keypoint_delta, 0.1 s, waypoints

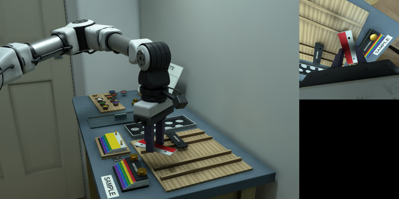R 6 340 668, 0 100 0, -56 0 -83, 35. Base. Camera 407, -1 31 95, 100 2 0

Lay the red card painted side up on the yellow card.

R471500530466500502530500498 B500499500
